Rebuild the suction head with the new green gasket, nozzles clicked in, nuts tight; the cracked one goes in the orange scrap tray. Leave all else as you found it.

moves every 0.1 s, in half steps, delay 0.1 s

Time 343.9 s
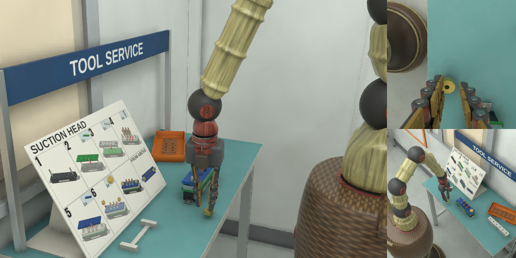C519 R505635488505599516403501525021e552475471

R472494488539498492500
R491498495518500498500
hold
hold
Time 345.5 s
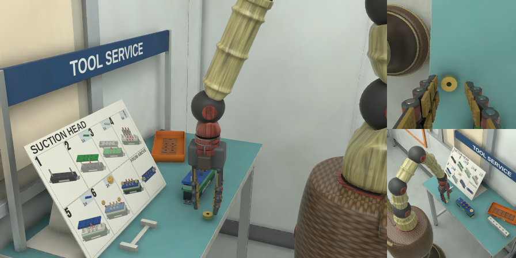C519 R507636488501600506402500522040e552474475

hold
hold
R502498501
hold
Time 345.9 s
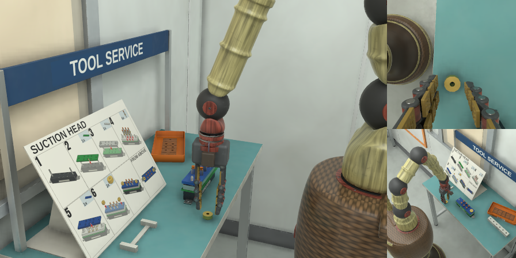C519 R508636488500600500402500522040e553473477

R499506502
R498514499
R501520498
R502520501
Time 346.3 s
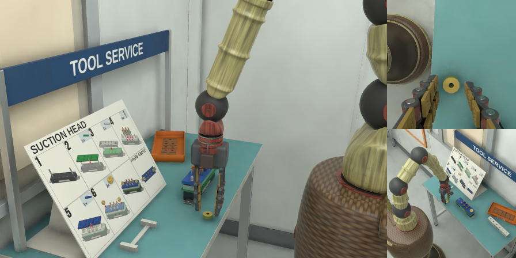C519 R508638488500600500402500522040e551475478

R502516501
R502510501
hold
R502498501
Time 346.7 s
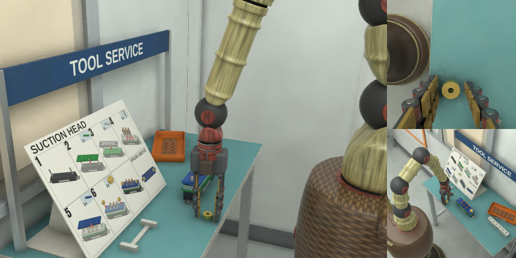C519 R508642488500600500402500522040e548477478

hold
hold
R502498501500500500477
hold
hold
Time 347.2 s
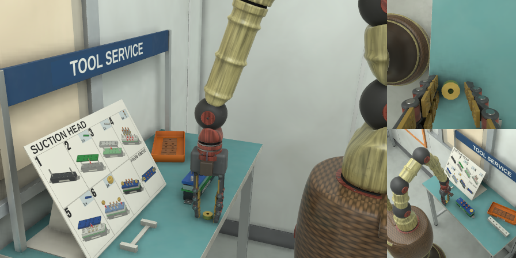C519 R507643488500600500402500522040e548477478

hold
hold
hold
hold
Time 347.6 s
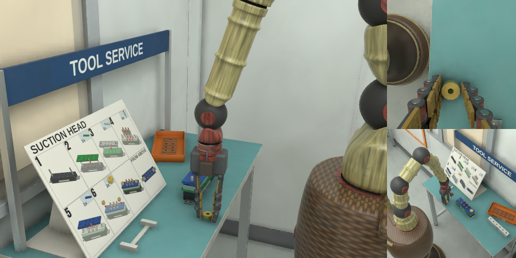C519 R507643488500600500402500522027e548477478

hold
hold
hold
R501490503500496500500
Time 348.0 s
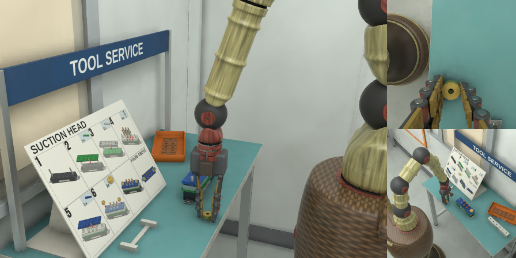C519 R507643488500600500402500522025e548477478

R499470508500484500500
R494444523500468500500
R482422553500438500500
R473414580498412499500
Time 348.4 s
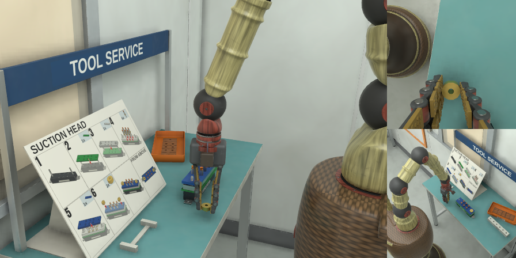C519 R506635491500600500400500506025e552474479

R463418597498400499500
R463432597500404500500
R470464576502424501500
R483494551502448501500
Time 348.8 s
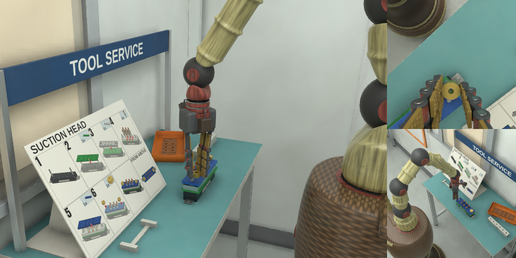C519 R499620510500600499418499442025e559469485

R494512525503474499500
R499514510
R504510501
hold
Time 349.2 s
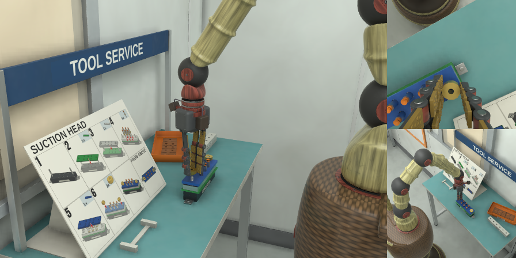C519 R497623515501600500429501429025e556471488

R504496501499500502500
hold
R502496501
hold
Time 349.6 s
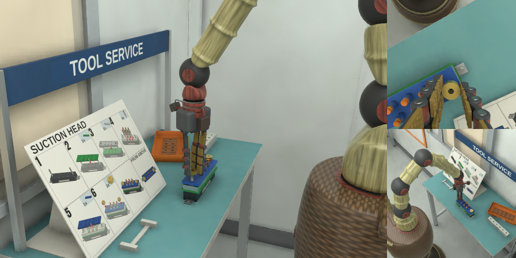C519 R497623515500600500429500429025e556471488

R502498501
R502502501
R502504501
R502506501
R504508501
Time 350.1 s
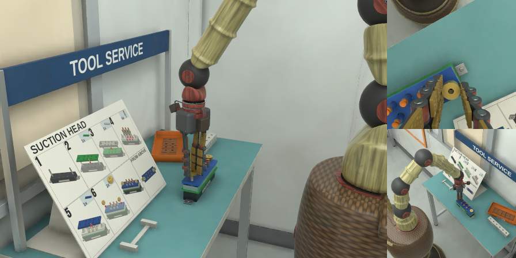C519 R497624515500600500429500429025e555471488

R504508501
R502508501
R503506499
hold
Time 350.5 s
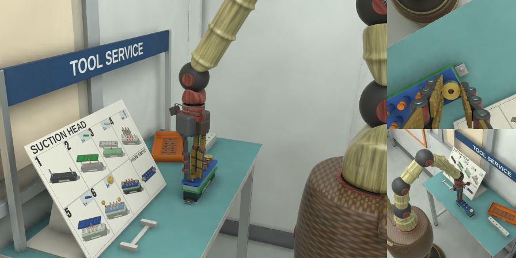C519 R497626515500600500429500429025e554472489

hold
R502500501500548500500
R502500501500596500500
R502500501500620500500
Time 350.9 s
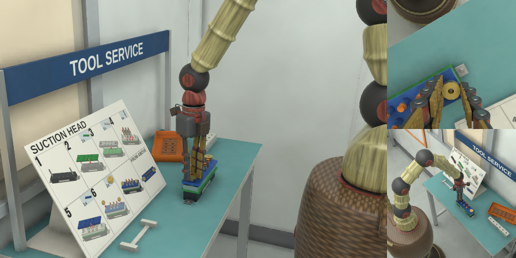C519 R497626515500600500422500438025e554473489

R502500501500622500500
R502500501500622500500
R501500503501622498500
R501500503501622498500
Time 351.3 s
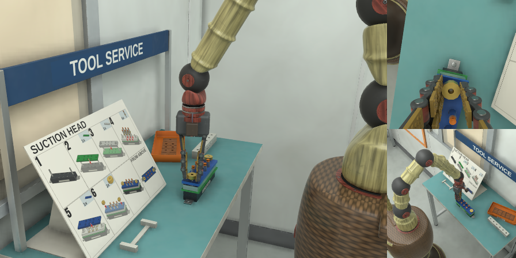C519 R497626515500600500402500518025e554473489

R501500503500622500500
R501500503500624500500
R501500503500624500500
R501500503502622501500
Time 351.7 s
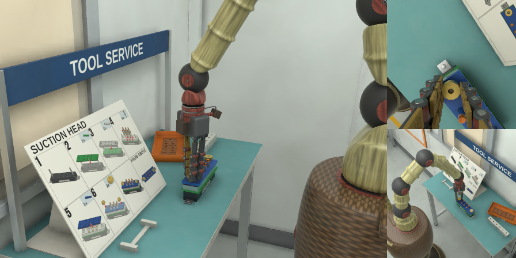C519 R497626515500600500451500587025e553473489

R501500503502622501500
R501500503500622500500
R502500501500622500500
R502500501502622501500
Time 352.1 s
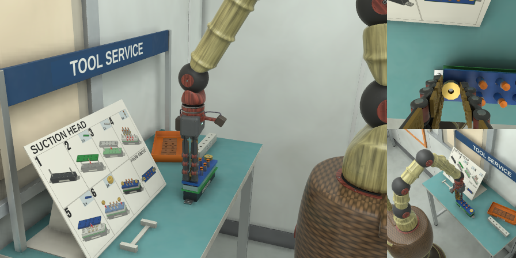C519 R497626515500600500534500594025e553473489

R504500501502622501500
R504500501502622501500
R504500501502624501500
R502500501502624501500
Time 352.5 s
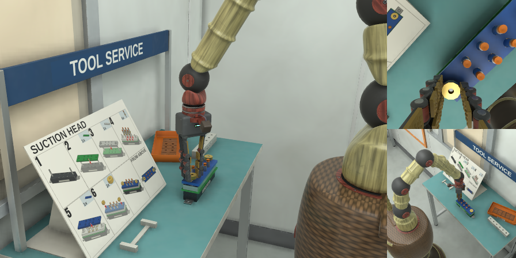C519 R497626515500600500594500535025e554473489

R502500501500622500500
R502500501500622500500
R502500501501622498500
R502500501501622498500
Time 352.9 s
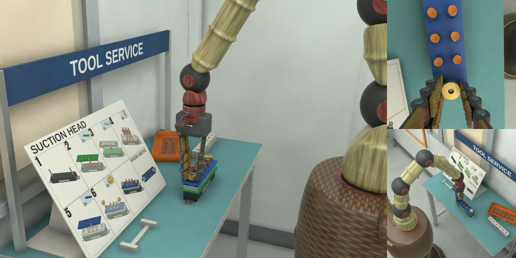C519 R497626515500600500587500451025e554473489

R502500501500622500500
R502500501502622501500
R502500501502614501500
R502500501500574500500
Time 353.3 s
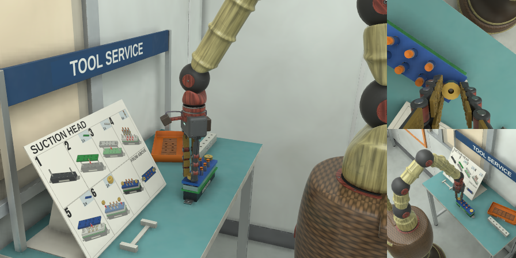C519 R497626515500600500519500402025e554473489

R502500501500530500500
hold
hold
R502496501
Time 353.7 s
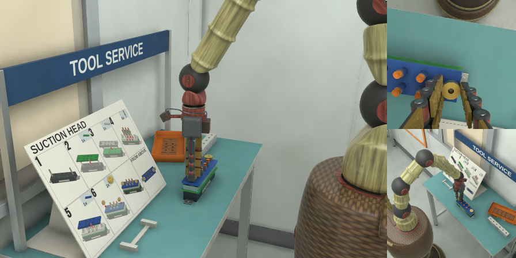C519 R497626515500600500486500401025e554473489

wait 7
R502496501500500500510
hold
hold
hold
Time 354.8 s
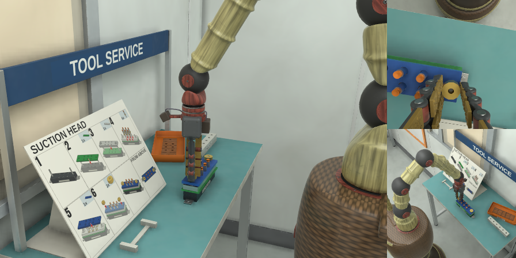C519 R497626515500600500486500401025e554473489

R504498499
hold
hold
R502498501500470500500
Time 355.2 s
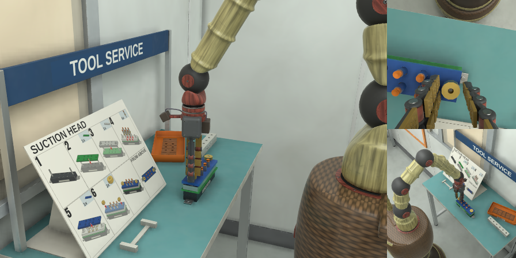C519 R497626514500600500486500401035e554473489

R502500501500422500500
R502500501499388502500
R503498503499378502500
R503496503499376502500
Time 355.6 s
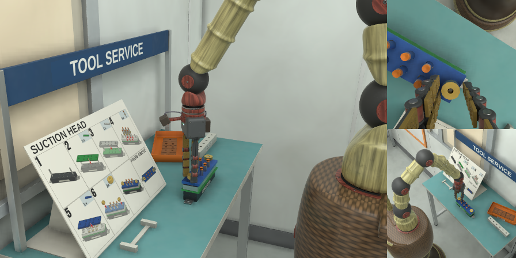C519 R497627514500600500532500405035e554473489

R504496501500376500500
R504496501500376500500
R502496501498374499500
R501496503498374499500
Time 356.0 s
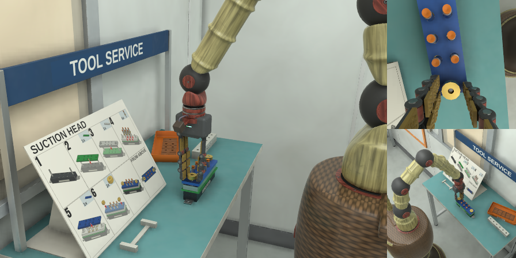C519 R497627515500600500594500465035e554473489

R501498503500376500500
R504498501499376502500
R504496501500376500500
R501496503500376500500
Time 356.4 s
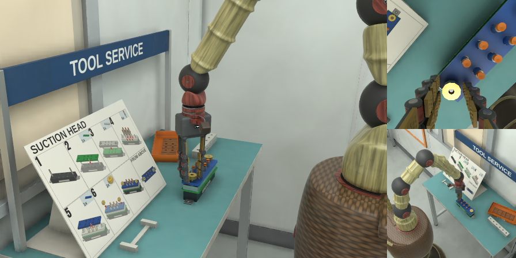C519 R497627515500600500586500552035e554473489

R500496500500376500500
R502498501498376499500
R502496501498376499500
R502496501499376502500
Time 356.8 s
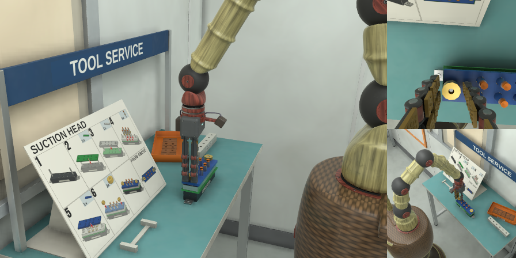C519 R497627515500600500514500599035e554473489

R502496501499376502500
R502496501500374500500
R502496501500374500500
R502498501500376500500
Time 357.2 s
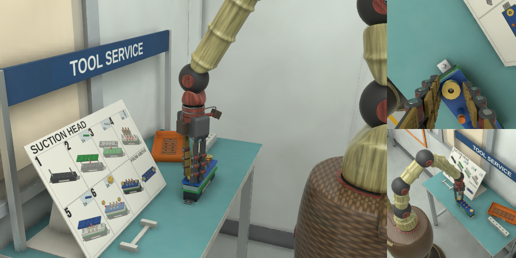C519 R497627515500600500431500573035e554473489

R502498501499376502500
R503496499497376501500
R503496499498376499500
R502496501500406500500
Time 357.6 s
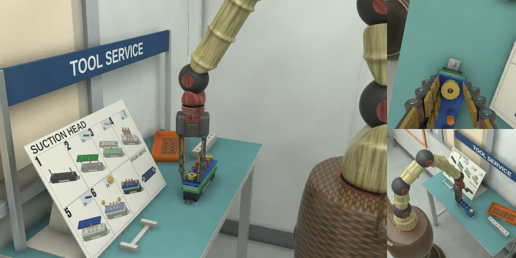C519 R497627515500600500400500492035e554473489

R502496501500454500500
hold
hold
R502498501499502502486
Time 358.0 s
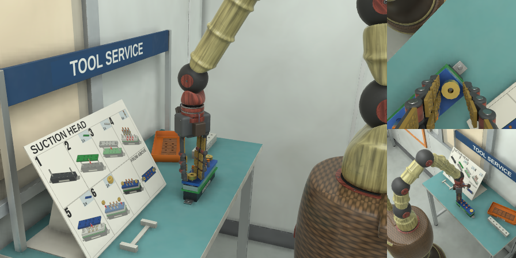C519 R497626515501600500413501451035e554473489

hold
R504498501500500500500
hold
hold
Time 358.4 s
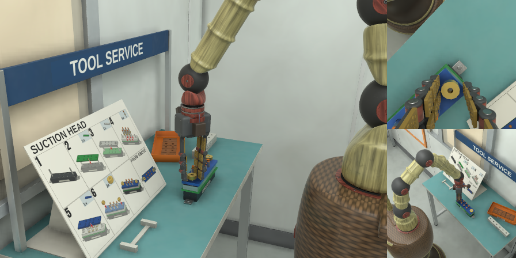C519 R497627515500600500412500452035e554473489

hold
R502496501
hold
hold
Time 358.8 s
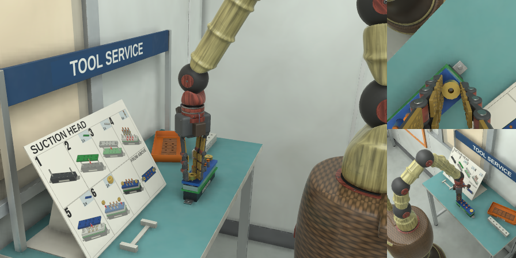C519 R497627515500600500412500452026e554473489

R502496501500532500500
R502496501502580501500
R502496501502612501500
R502496501500622500500
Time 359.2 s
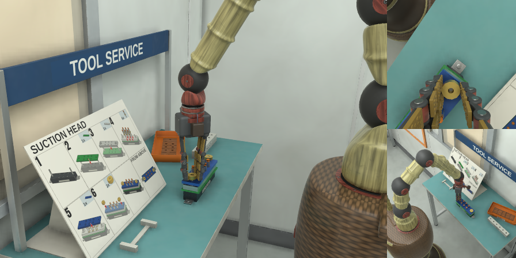C519 R497627515500600500403500476025e554473489

R502496501500624500500
R502496501500626500500
R504496501500624500500
R504496501500624500500
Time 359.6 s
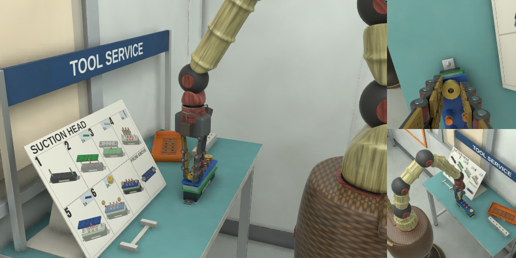C519 R497627515500600500420500560025e554473489

R502496501500624500500
R502496501500626500500
R502496501500626500500
R502496501502624501500
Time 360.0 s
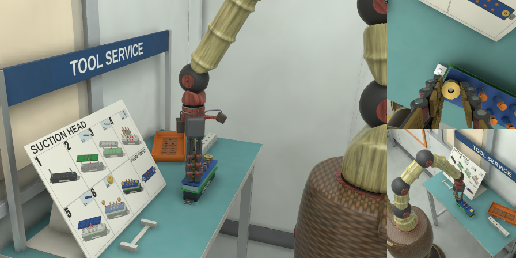C519 R497627515500600500496500600025e554473489

R502496501502624501500
R502496501500624500500
R502496501500626500500
R502496501500626500500
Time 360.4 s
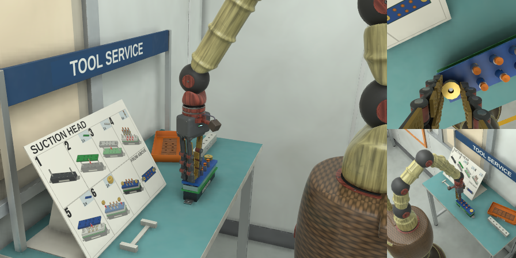C519 R497627515500600500575500566025e554473489

R502496501502624501500
R502496501502624501500
R502496501502624501500
R502496501500624500500
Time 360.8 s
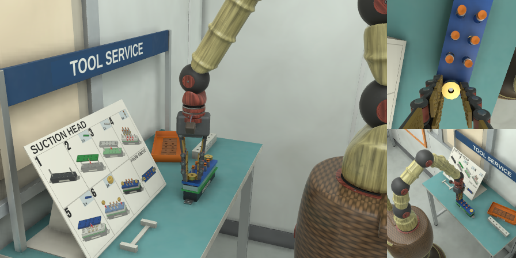C519 R497627515500600500598500483025e554473489

R502496501500624500500
R502496501500626500500
R502496501500626500500
R502496501501624498500
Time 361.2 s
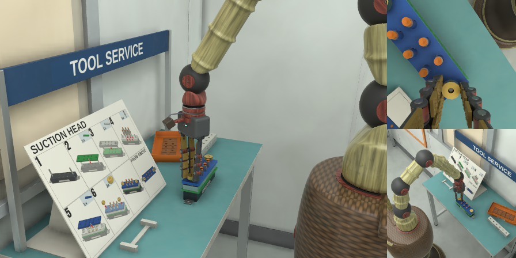C519 R497627515500600500548500412025e554473489

R502496501501592498500
R502496501500546500500
hold
hold
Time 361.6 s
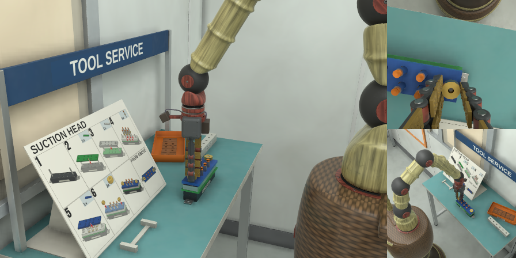C519 R497627515500600500486500401025e554473489

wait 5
R504494501500500500510
hold
hold
hold
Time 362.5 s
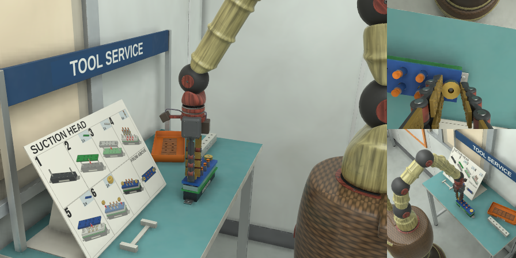C519 R497627515500600500485500401025e554473489

hold
hold
R502498501500488500500
R502498501500446500500
